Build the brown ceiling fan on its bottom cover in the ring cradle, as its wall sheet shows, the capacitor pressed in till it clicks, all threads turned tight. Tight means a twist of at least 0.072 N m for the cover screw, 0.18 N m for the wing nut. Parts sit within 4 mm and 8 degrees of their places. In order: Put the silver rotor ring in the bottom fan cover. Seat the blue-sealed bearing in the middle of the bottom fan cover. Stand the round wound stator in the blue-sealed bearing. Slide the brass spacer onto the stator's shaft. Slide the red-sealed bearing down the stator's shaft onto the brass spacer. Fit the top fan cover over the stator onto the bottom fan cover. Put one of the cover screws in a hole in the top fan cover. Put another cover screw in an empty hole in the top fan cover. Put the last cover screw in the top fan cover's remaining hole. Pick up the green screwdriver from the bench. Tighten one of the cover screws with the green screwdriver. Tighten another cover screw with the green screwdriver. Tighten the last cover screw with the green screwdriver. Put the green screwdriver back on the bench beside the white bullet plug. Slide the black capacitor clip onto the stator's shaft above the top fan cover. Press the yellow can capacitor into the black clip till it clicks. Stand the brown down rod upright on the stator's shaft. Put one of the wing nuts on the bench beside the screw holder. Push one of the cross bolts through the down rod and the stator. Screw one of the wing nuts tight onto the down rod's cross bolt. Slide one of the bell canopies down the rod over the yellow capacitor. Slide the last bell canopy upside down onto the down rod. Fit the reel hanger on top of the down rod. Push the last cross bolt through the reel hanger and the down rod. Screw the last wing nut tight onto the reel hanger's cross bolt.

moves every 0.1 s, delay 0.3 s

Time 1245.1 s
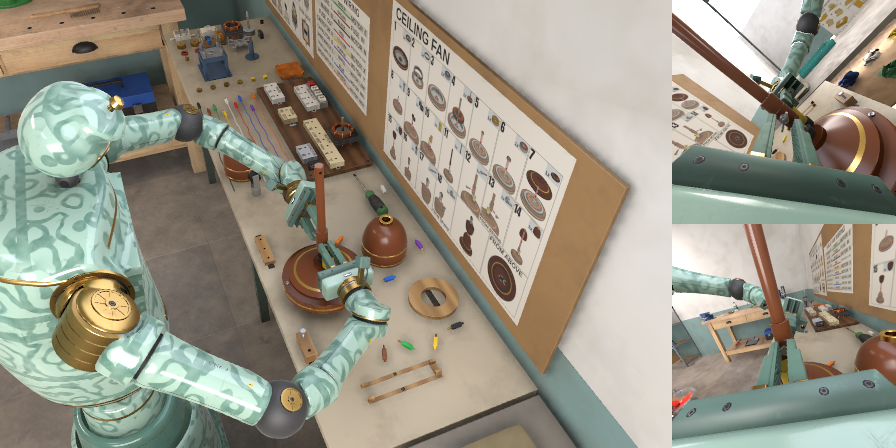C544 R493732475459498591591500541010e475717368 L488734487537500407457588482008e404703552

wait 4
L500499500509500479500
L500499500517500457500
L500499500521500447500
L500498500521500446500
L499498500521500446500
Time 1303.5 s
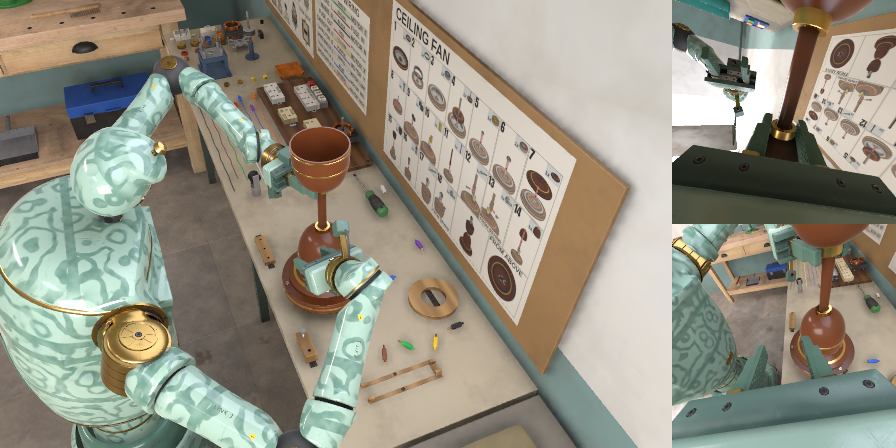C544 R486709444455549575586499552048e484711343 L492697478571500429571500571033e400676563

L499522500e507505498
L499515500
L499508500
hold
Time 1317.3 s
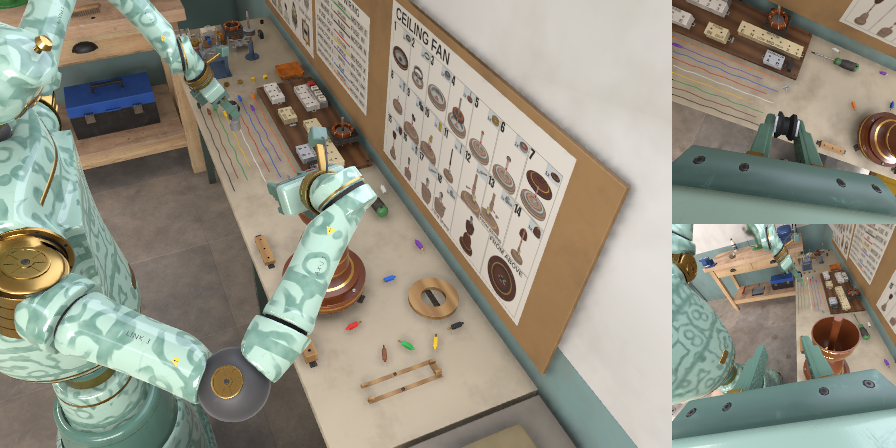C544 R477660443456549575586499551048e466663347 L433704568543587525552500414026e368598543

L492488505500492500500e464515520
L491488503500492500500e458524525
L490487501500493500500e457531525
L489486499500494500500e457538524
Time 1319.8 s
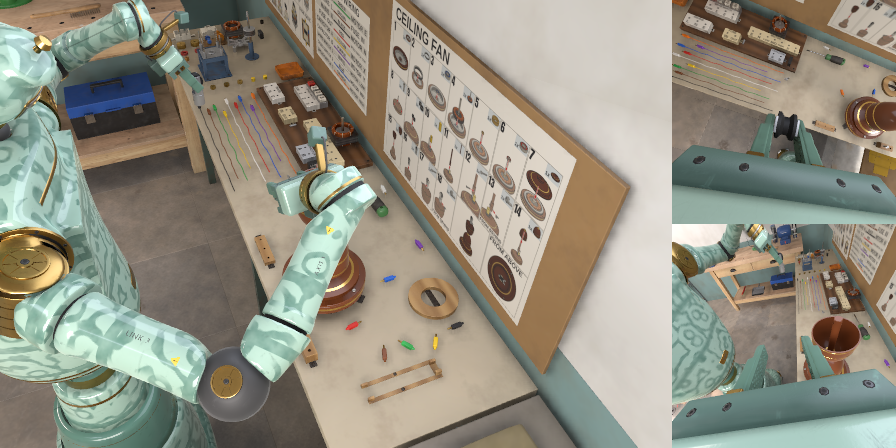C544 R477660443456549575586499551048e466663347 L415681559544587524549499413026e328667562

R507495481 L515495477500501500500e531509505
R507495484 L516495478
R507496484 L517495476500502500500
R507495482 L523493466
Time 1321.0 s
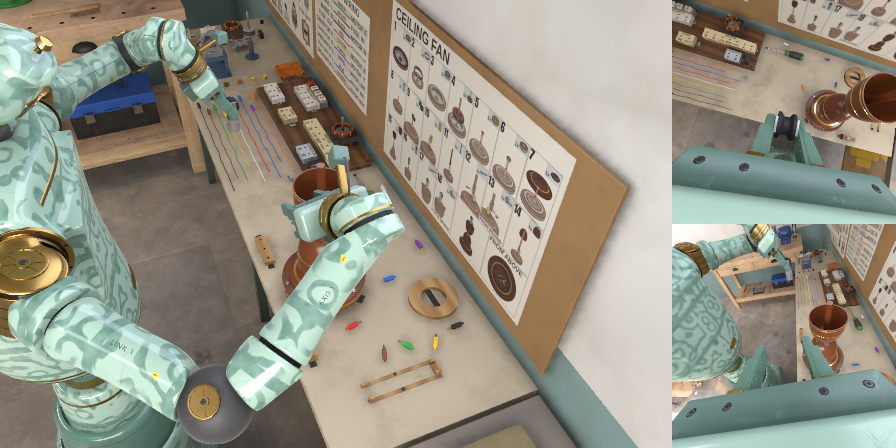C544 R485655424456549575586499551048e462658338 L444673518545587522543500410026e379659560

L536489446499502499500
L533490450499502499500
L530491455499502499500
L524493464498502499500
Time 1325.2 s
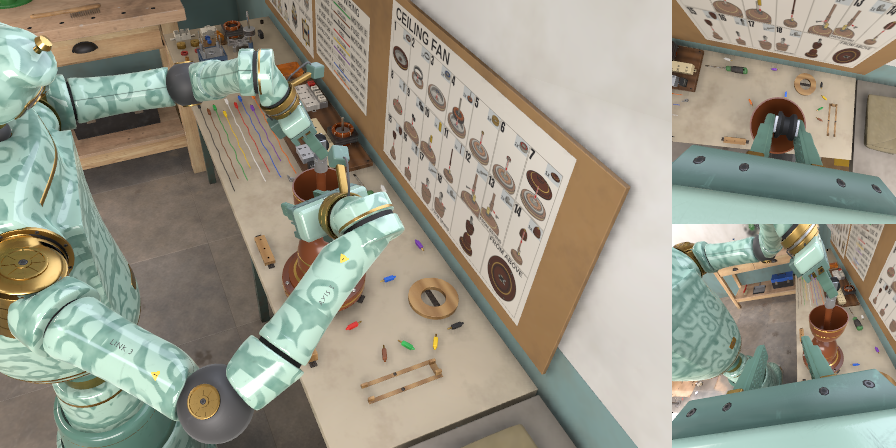C544 R485655424456549575586499551048e462658338 L492670481548586516532500405026e421655519

L499504500
L499504500
L500504500
L500504500
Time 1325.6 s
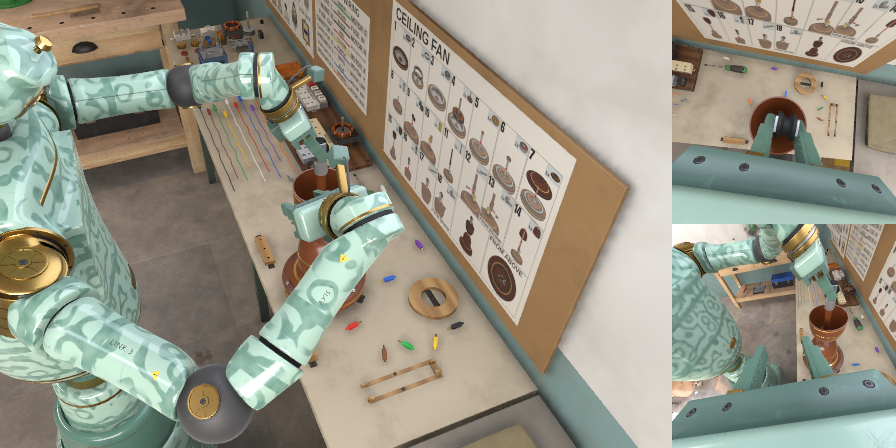C544 R485655424456549575586499551048e462658338 L491672481548586516532500405026e420657519

L499504500
L499503500
L499504500
L499505500
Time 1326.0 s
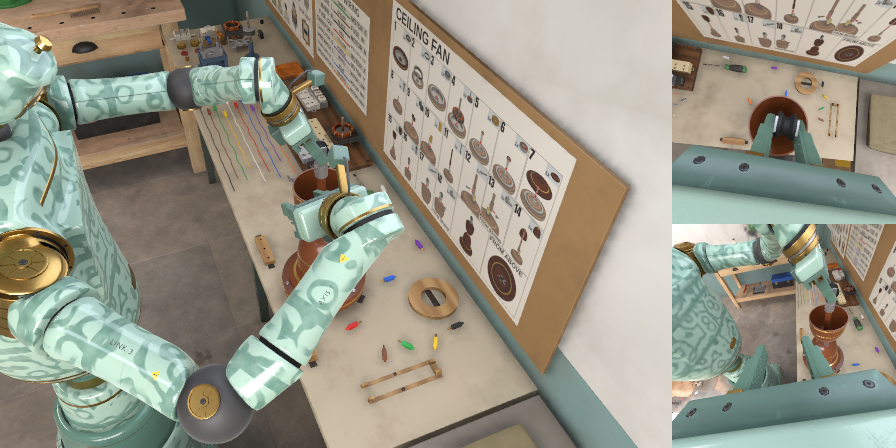C544 R485655424456549575586499551048e462658338 L492674481548586516532500405026e420658519

L500499500
hold
hold
hold
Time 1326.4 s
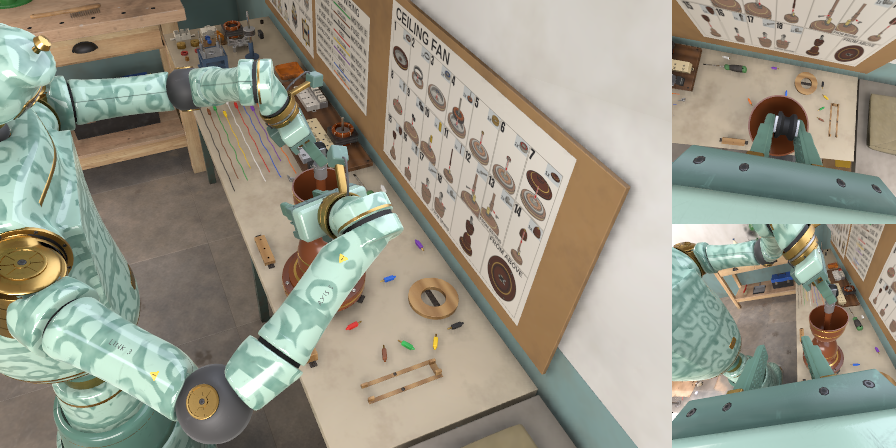C544 R484655424456549575586499551048e462658338 L491674481548586516532500405026e420659519

hold
hold
L499500500500500500519
hold
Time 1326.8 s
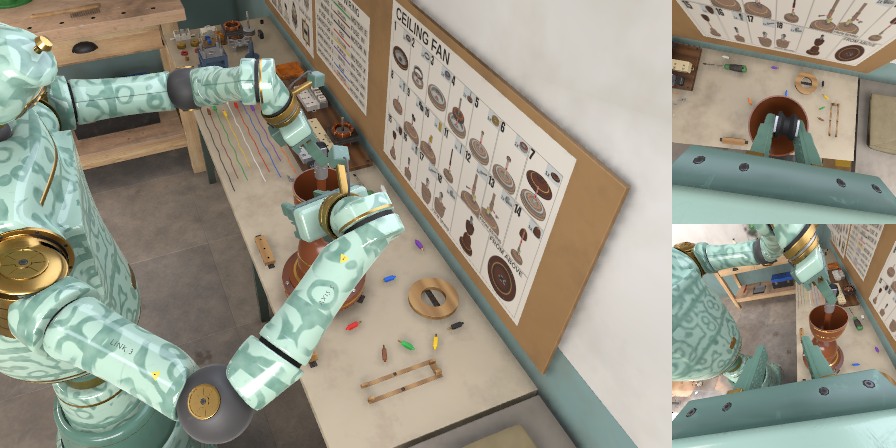C544 R485655424456549575586499551048e462658338 L492674481548586516532500405026e420658519

hold
hold
hold
hold
R499512502494504502497 L495490498
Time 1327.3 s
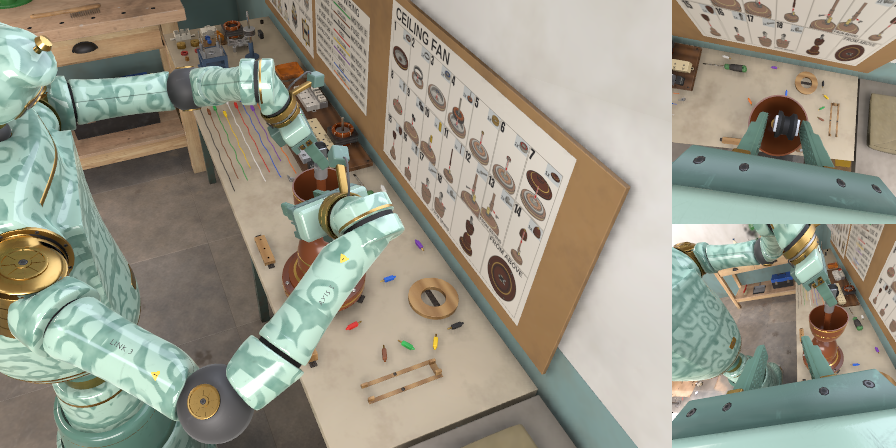C544 R485655424456549575586499551048e462658338 L491674481548586516532500405045e420659519

R498526505488509505500 L489480496
R497542508481514507500 L486476496
R496554510476517509500 L487478496
R496563511471520511500 L490482497
R496568512469523511500 L493487498
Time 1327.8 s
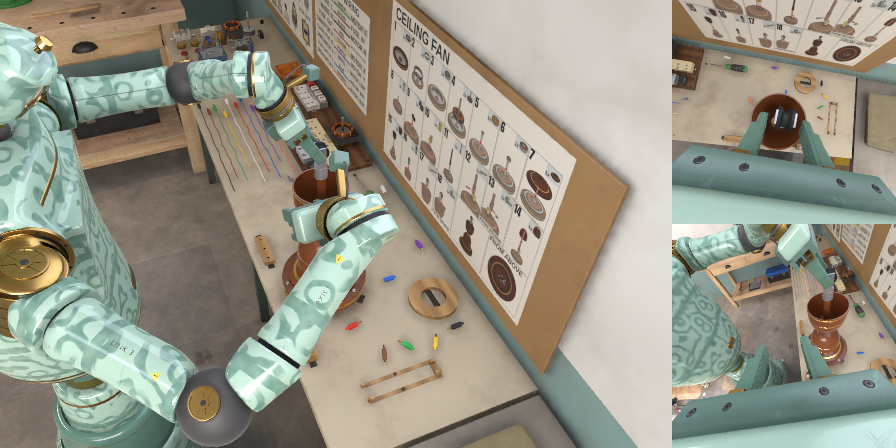C544 R484665426460558571591512540045e462660338 L488668480548586516532500405045e420653520

R496569512470527509500 L496493499
R496568512472529506500 L498497500
R497568511472530504500
R497568511473531503500
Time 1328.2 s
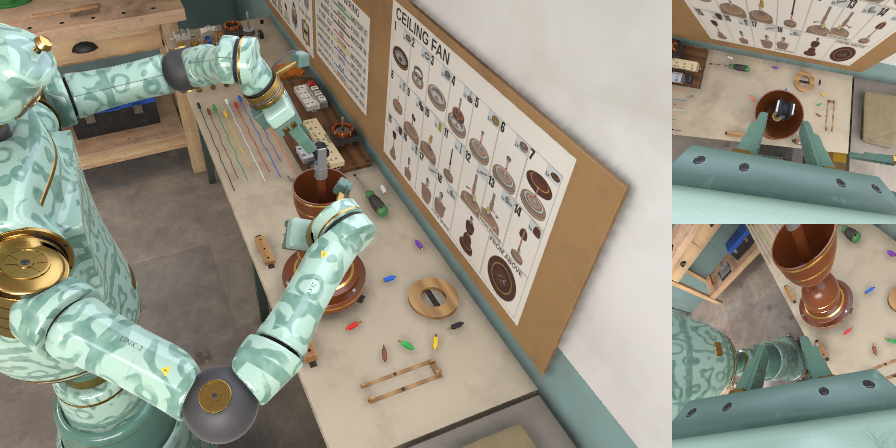C544 R483689431468576556594535506045e463662340 L485663478548586516532500405045e420648521

R497567512475533501500
R497566512477534498500
R497562511479533496500
R497556509482530495500
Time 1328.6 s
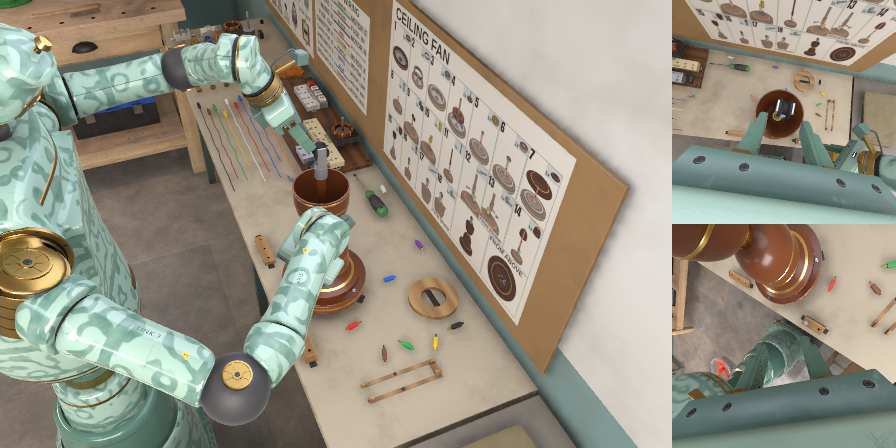C544 R482718436482593533581533452045e465668349 L485662479548586516532500405045e420648521

R498543507486524495500
R498532505489518496500
R499522504492512497500
R498516503495508498500
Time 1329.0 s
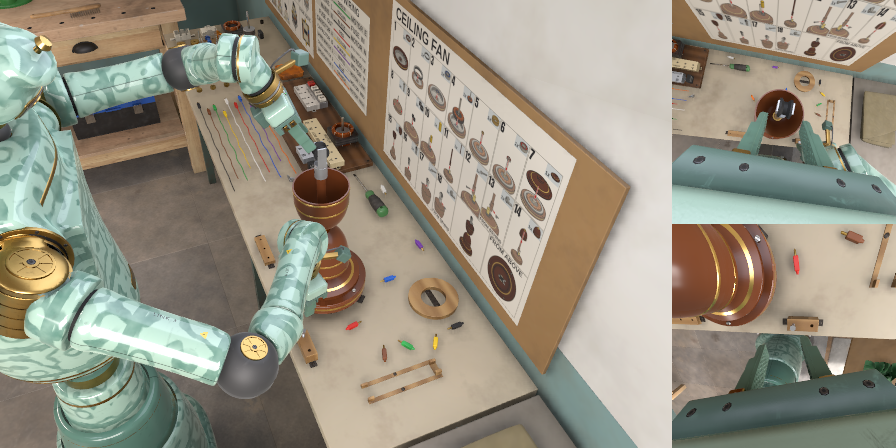C544 R481743440496599511552511415045e466677364 L485663479548586516532500405045e420648521

R499507501497505499500
hold
R500499500
hold
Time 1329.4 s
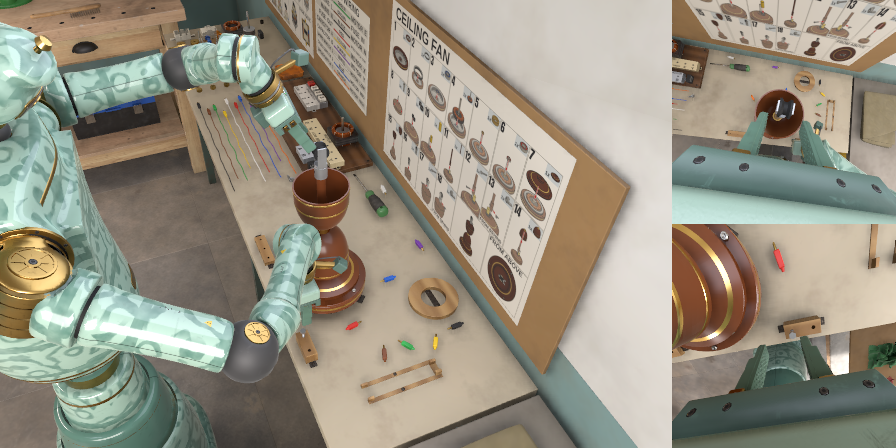C544 R481752441500600500537500407045e465682372 L485663479548586516532500405045e420648521

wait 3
R502510495501500500485
R503519491
R503523492
R502519496
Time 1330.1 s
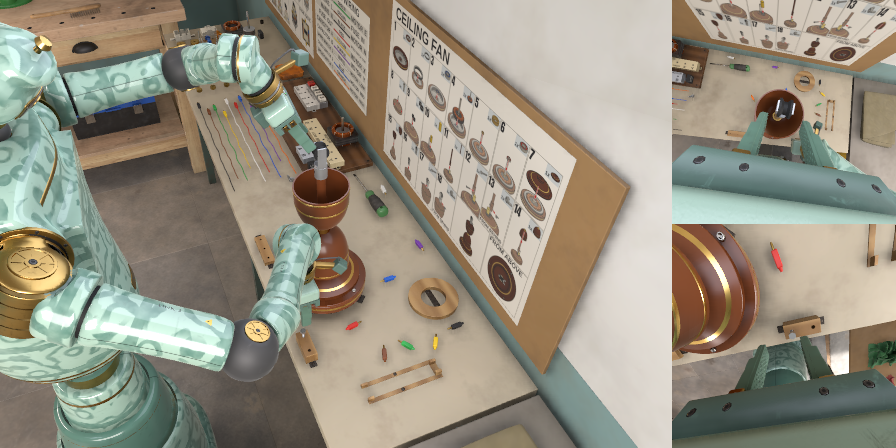C544 R481752441500600500537500407045e465682373 L485663479548586516532500405045e420648521

R500515498
R499511499
R499506500
hold
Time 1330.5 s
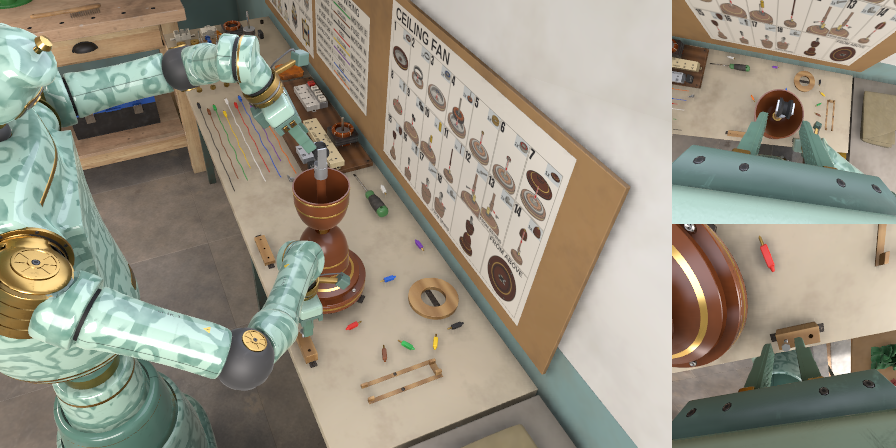C544 R482761438500600500537500407030e463686372 L485663479548586516532500405045e420648521

hold
hold
R500500500500500500470
hold
hold
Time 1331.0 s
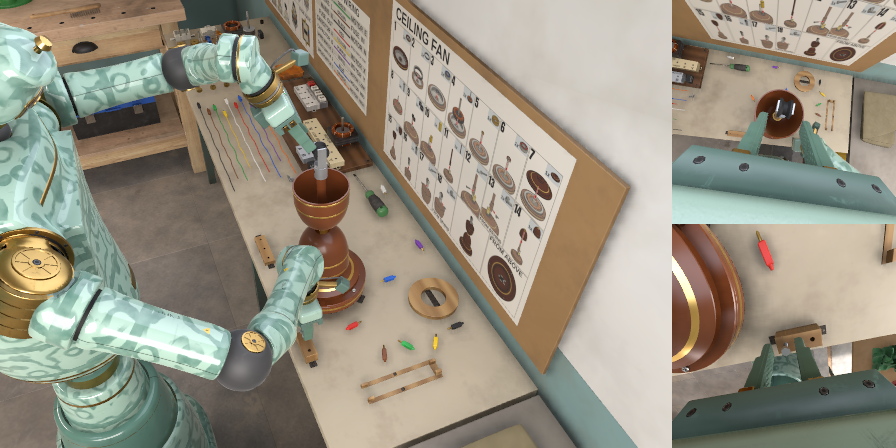C544 R482763438500600500537500407030e462688372 L485663479548586516532500405045e420648521

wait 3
R500489499 L499489500
R500480499 L500478500
R500475500 L500469499
R499477500 L499467499
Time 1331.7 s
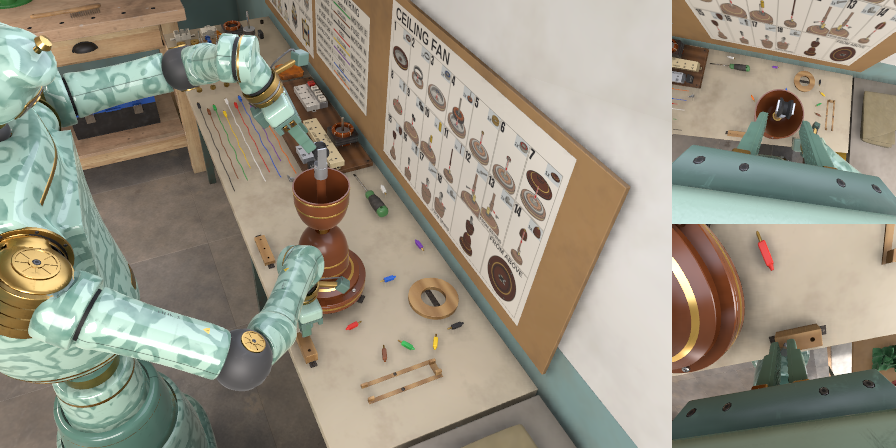C544 R482763438500600500537500407010e462688373 L485663479548586516532500405045e420648521

R499481500 L499469500e500478493
R500486500 L499475500e501484493
R500492500 L500481500
L500486500
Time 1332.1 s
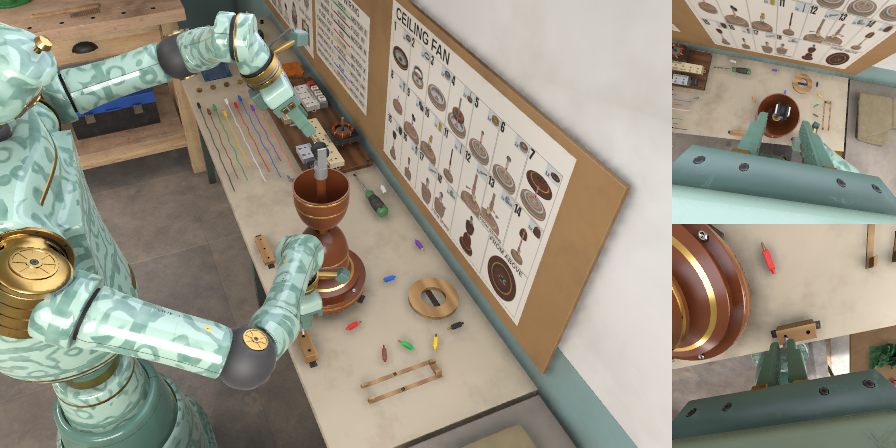C544 R482755438500600501537501407010e465683371 L485651478548586516532500405045e419639520

hold
L499497500
hold
hold
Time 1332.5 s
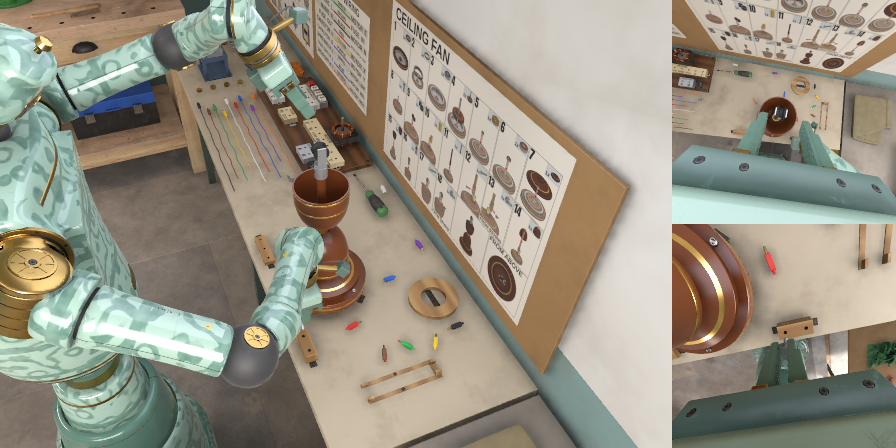C544 R482751438500600501537501407010e465681370 L485643479548586515532500405045e419633517

B500500499
B503500491
B508501477
B514502462
B518502450
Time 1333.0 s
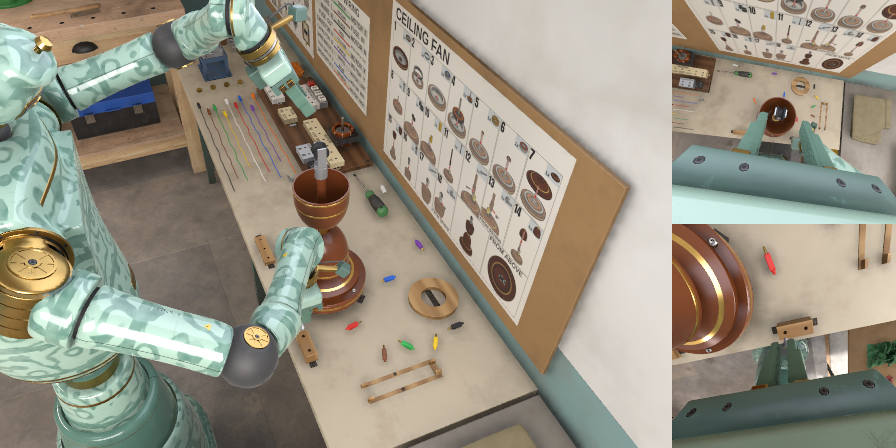C544 R482751438500600501536501407010e465681370 L485642478548586515531500405045e419633517

B521502443
B521502443
B518501448
B514501459
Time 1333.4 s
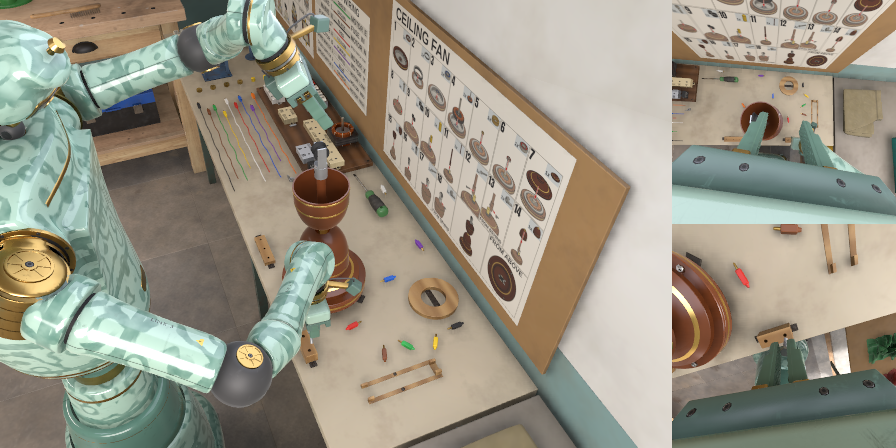C544 R489751424500600501523500403010e463681359 L498643464550586509518499402045e438633511

B509501474
hold
hold
hold
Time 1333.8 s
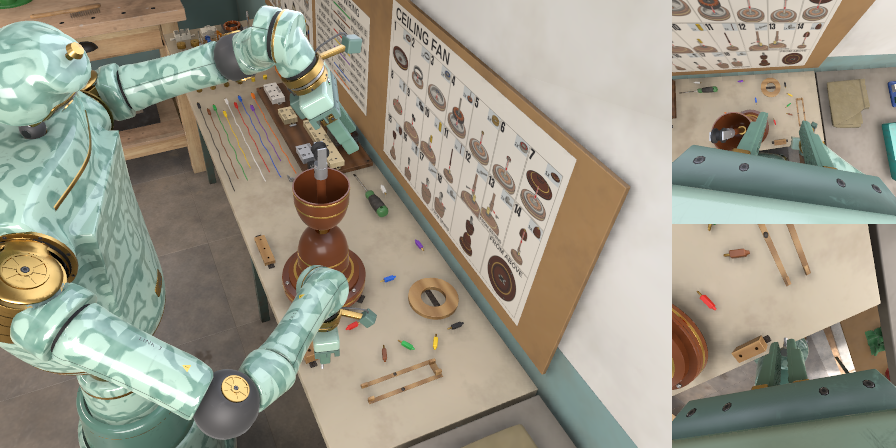C544 R493751412500600501512501401010e460681351 L506643450550586503507500400045e451633505

hold
L500500499
hold
hold
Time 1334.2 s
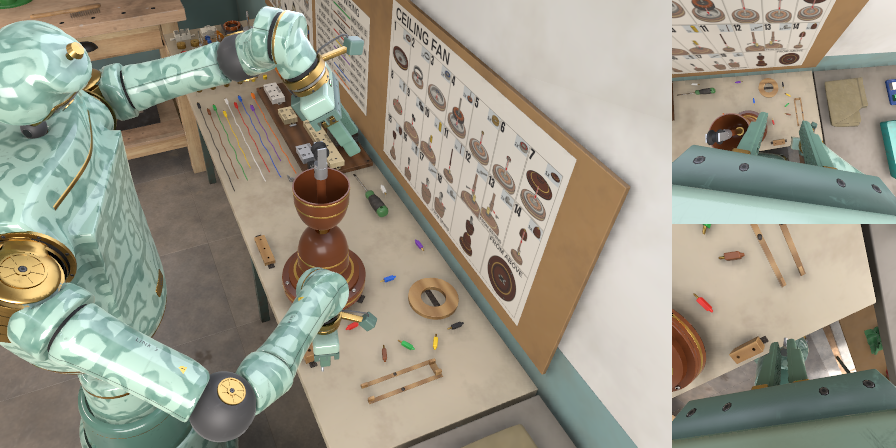C544 R493751411500600501511500401010e459681350 L506642449550586502506500400045e453633504

L499507510498495501500
L500516521495490502500
L500526534492484503500
L500533543489480504500
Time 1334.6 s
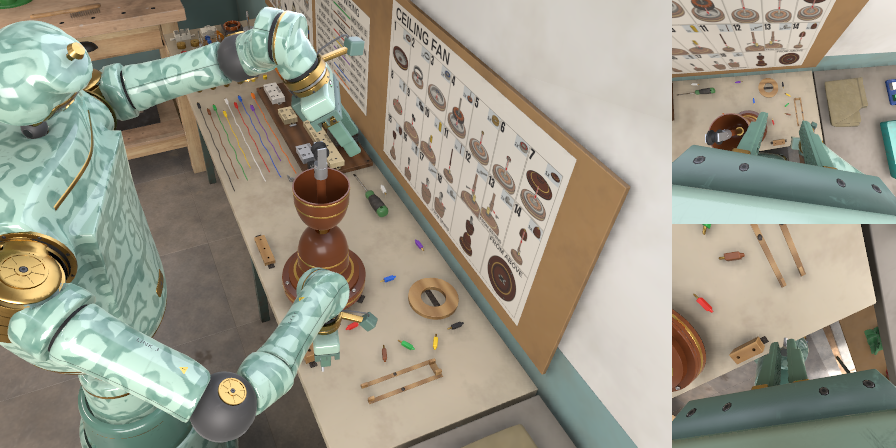C544 R493751411500600501511501401010e459681350 L506643449550586503506499400045e453633504

L498539550488476505500
L496542553487474505500e486529545
L494543554487473505500
L492543553487473506500
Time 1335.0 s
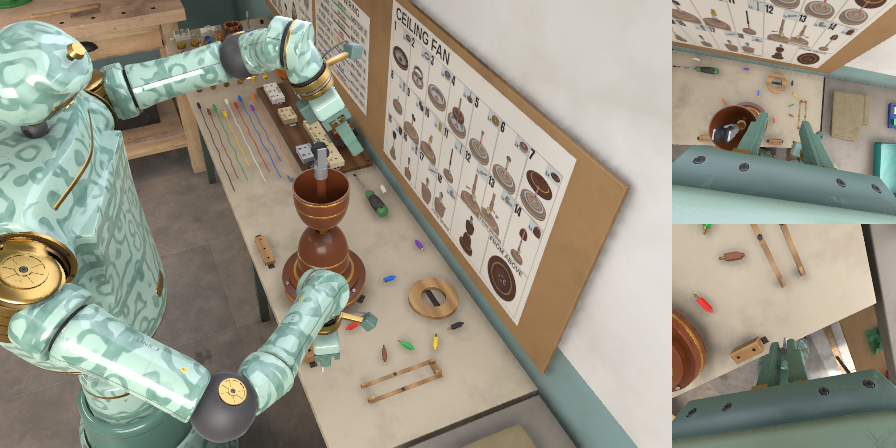C544 R493751411500600501511501401010e459681350 L506657467545589503535486408045e450641521

L490543553488472506500
L488543553489472506500
L487544552490472506500
L486544552491471506500
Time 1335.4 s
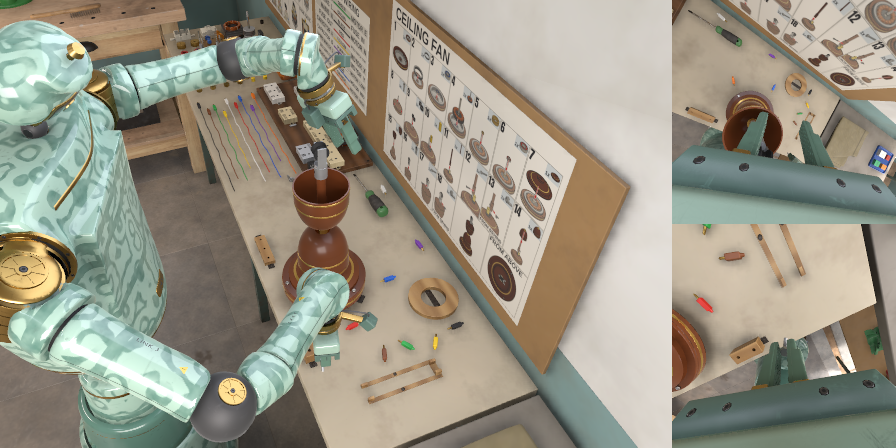C544 R493751411500600501511501401010e459681350 L504673487538592502565475428045e444651535

L485544552491471505500e467522527
L484543551491471505500
L483543551492471505500
L483543552493471506500
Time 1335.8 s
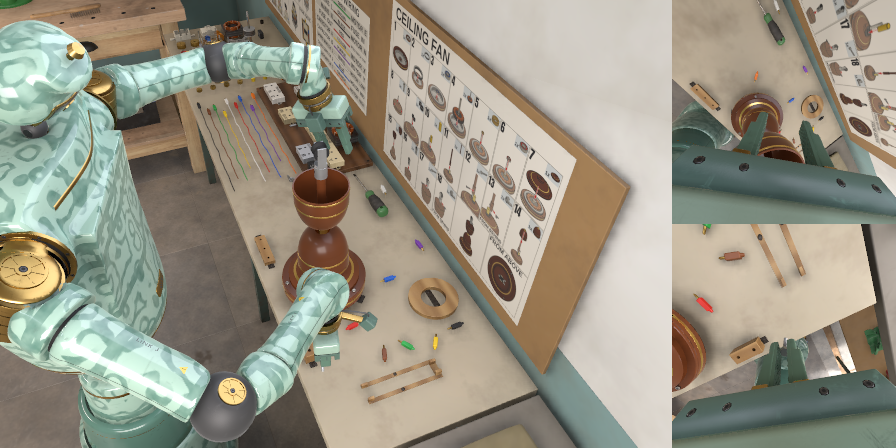C544 R493751411500600501511501401010e459681350 L499691509530595503590473465045e431660550

L483543551493471506500
L482543551494470506500
L481543551495470505500
L480543550495470505500
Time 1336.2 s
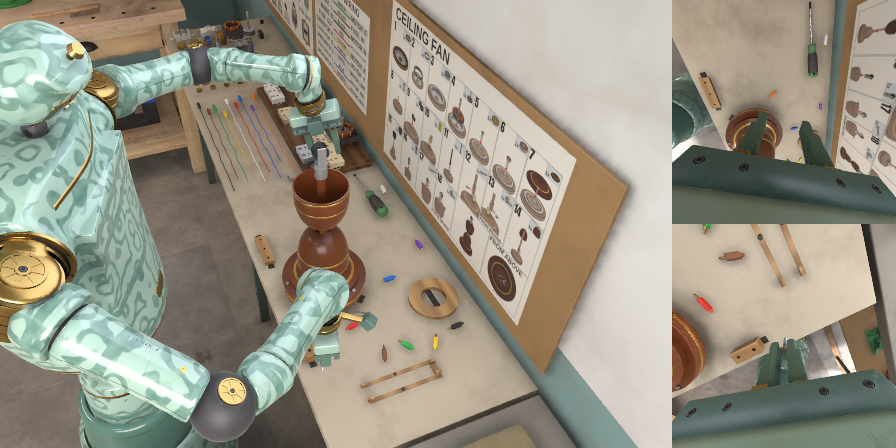C544 R493751411500600501511501401010e459681350 L492710530521598502597478509045e417667559

L478543550496470505500
L476543549497471505500
L475543548497471505500
L473542547498471506500
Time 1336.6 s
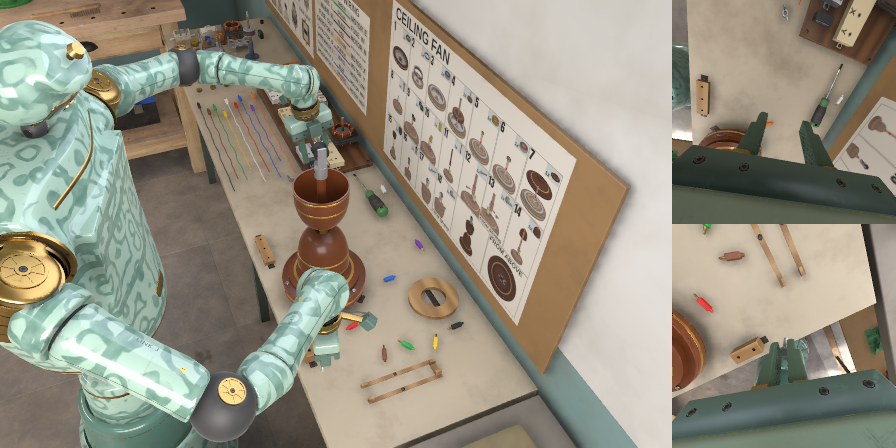C544 R493751411500600501511501401010e459681350 L484728551513599501585488551045e407670564

L473539543498472505500
L475536537499476504500
L480531527500482503500
L487525517500488502500
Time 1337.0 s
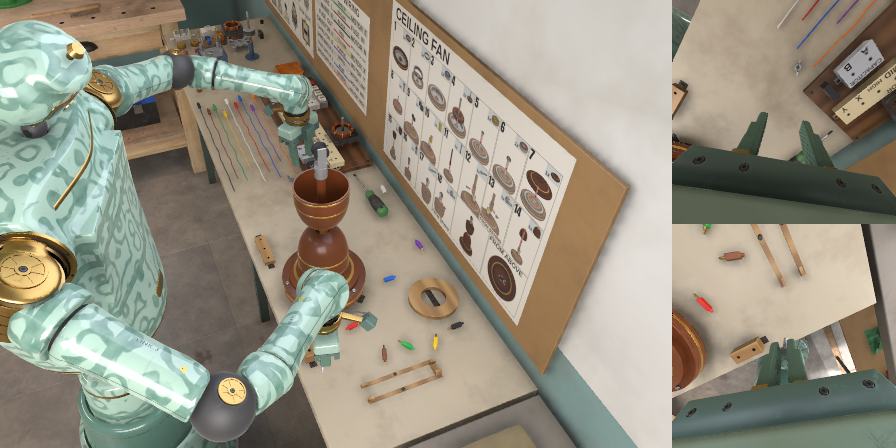C544 R493751411500600501511501401010e459681350 L473746572504600501557497582045e401673565

L493519509500494501500
L497514504500497501500
L498508501
hold
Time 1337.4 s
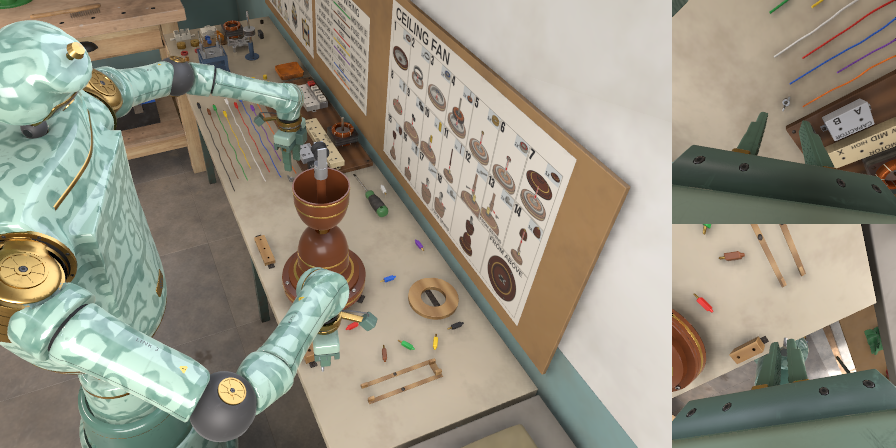C544 R493751411500600501511501401010e459681350 L466758582500600500536500593045e400677564

hold
hold
hold
hold
hold
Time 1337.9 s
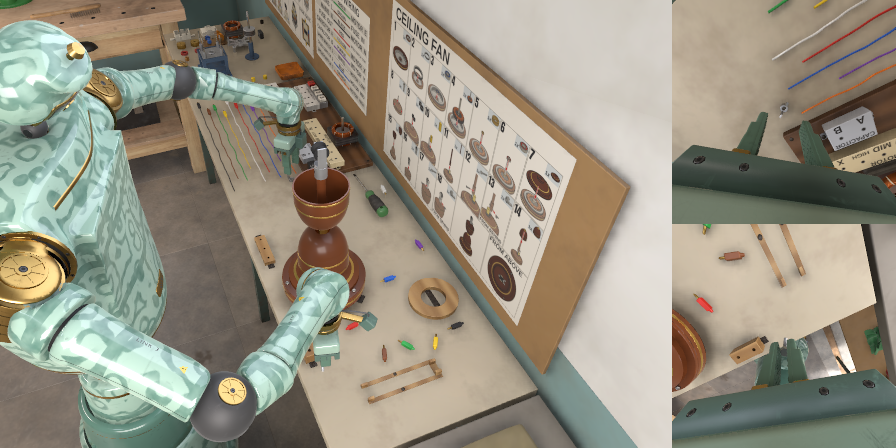C544 R493751411500600501511501401010e459681350 L465761583500600500535500594045e401679563

hold
hold
L501500500
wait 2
L500499500
hold
L500500499500501500485
L498505499500507500500
L497510500500514499500
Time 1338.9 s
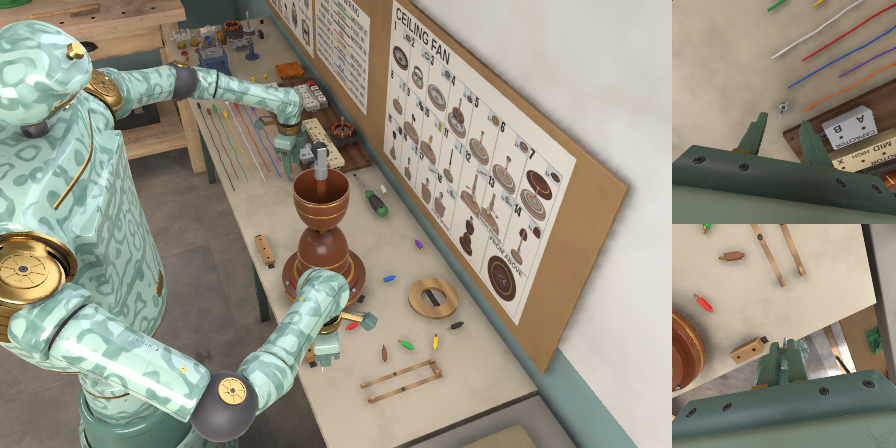C544 R493751411500600501511501401010e459681350 L466761583500600500535500594045e402679563

L496514500500516499500
L497516500500515500500
L498516500500509500500
L499514500
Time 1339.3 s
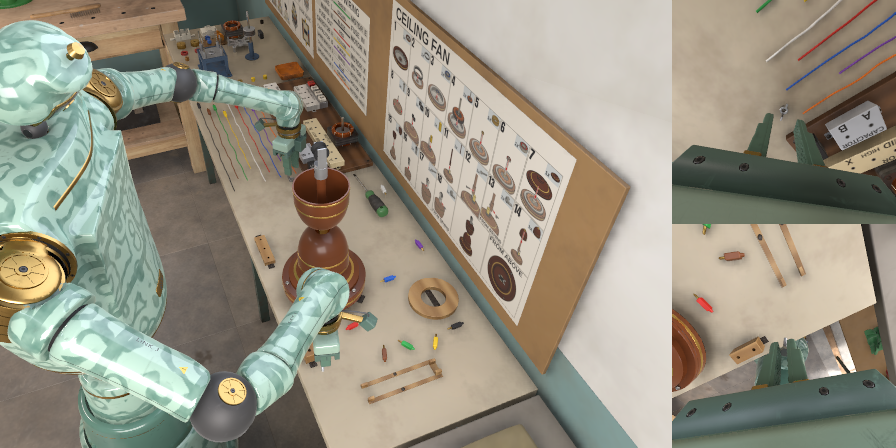C544 R493751411500600501511501401010e459681350 L465765583500600500549500587030e402681562

L500510500
L500508499
hold
L499501500
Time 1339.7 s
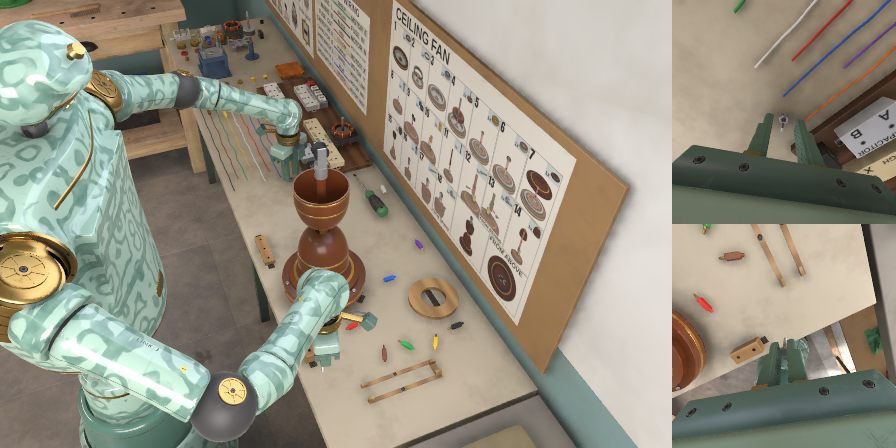C544 R493751411500600501511501401010e459681350 L464771583500600500556500583030e403684560

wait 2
L500500500
L500501500
L500502500
L500503500
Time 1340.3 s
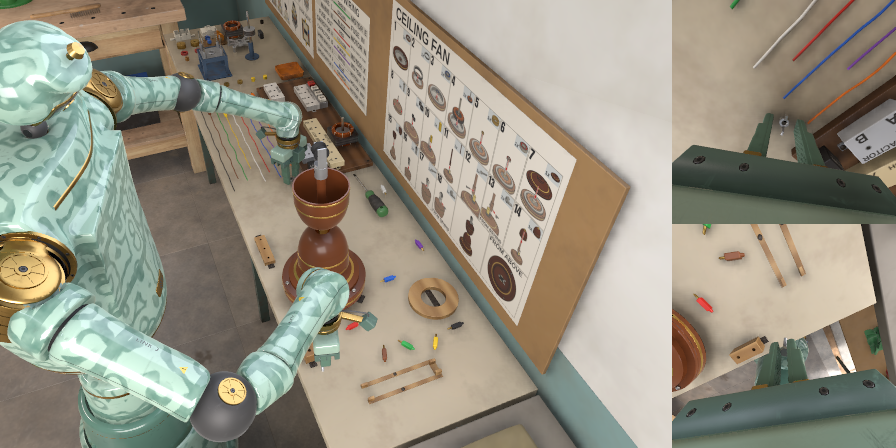C544 R493751411500600501511500401010e459681350 L464772583500600500556500583030e404685559

L500503500
L499503500
L500500500
hold
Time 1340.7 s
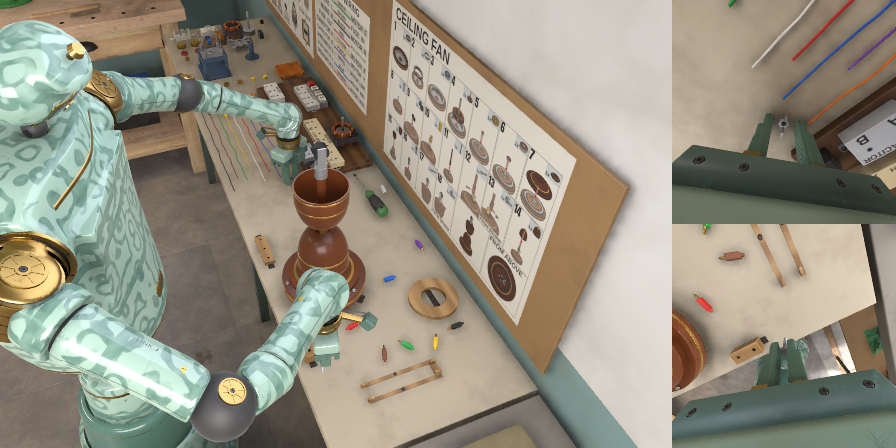C544 R493751411500600501511501401010e459681350 L464773583500600500556500583030e405685558

hold
hold
hold
hold
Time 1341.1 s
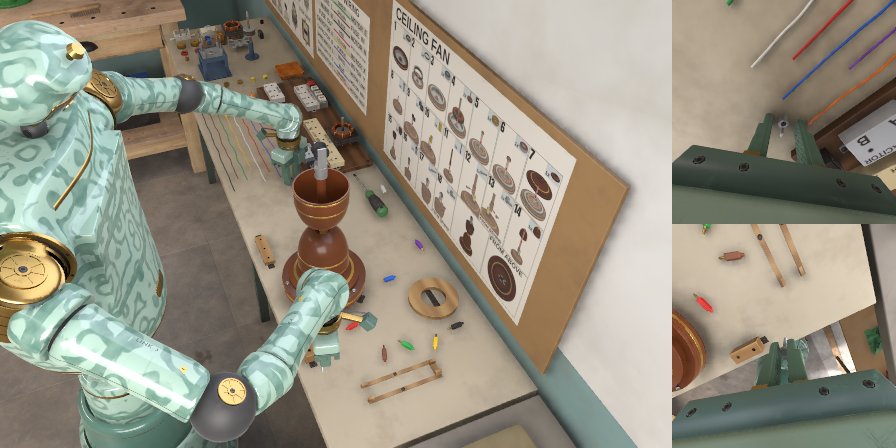C544 R493751411500600501511501401010e459681350 L464774583500600500556500583030e405686558

L499495499
L499491499
L499493500
hold
L500499500
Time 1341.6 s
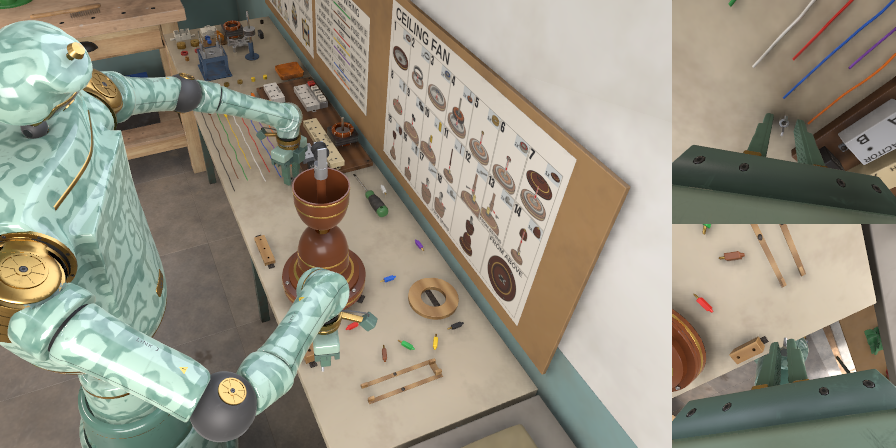C544 R493751411500600501511501401010e459681350 L464772582500600500556500583030e404685559

hold
L500499500500500500470
hold
hold
hold
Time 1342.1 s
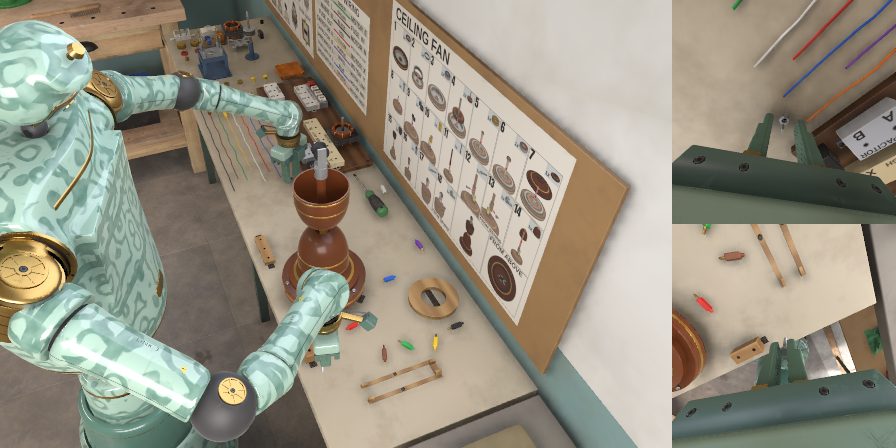C544 R493751411500600501511501401010e459681350 L464771582500600500556500583030e404684559

hold
hold
L499491500
L499482500
L500480500
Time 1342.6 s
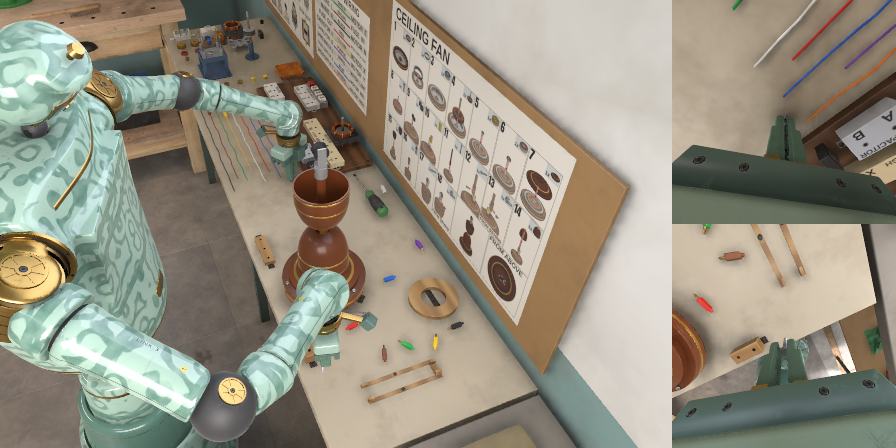C544 R493751411500600501511501401010e459681350 L464771583500600500556500583002e404684559

L500485500
L500491500
L500496500
hold
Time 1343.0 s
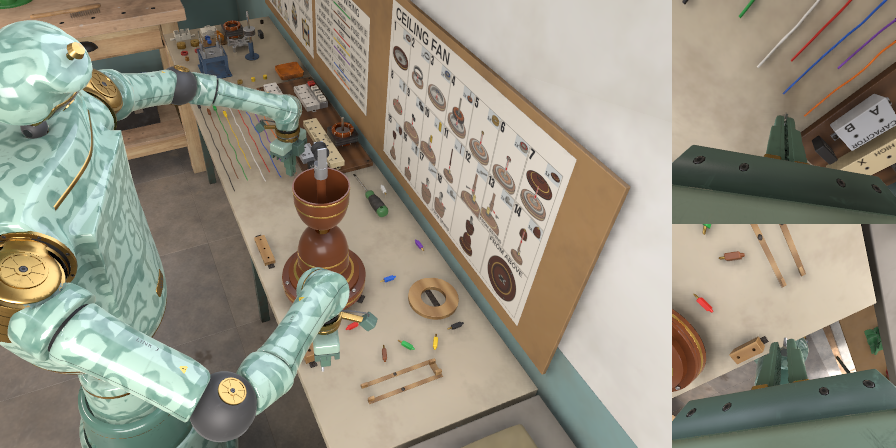C544 R493751411500600501511500401010e459681350 L464766583500600500556500583002e402681562

hold
B498500505
B494500518
B488499535
B482498551
